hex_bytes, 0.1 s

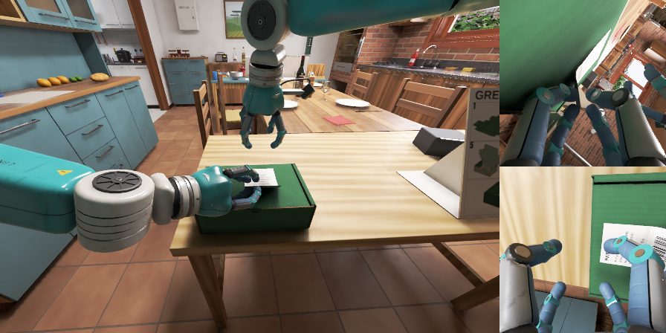R 25 169 372, -2 98 22, -67 15 -73, 66, tips 0 -40 123, 40 0 123, 0 40 123, -39 0 123. L 2 224 257, 70 37 61, -58 -20 79, 15, tips 0 14 123, 15 0 122, 0 -15 123, -15 0 123. Base. Head 3 35. Camera 1103, 0 57 82, 100 0 0

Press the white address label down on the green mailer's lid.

81681788980080080079F800800800800800800800800800800800800800800800800800800E0A800800800800800800800800800800800800800800800800800
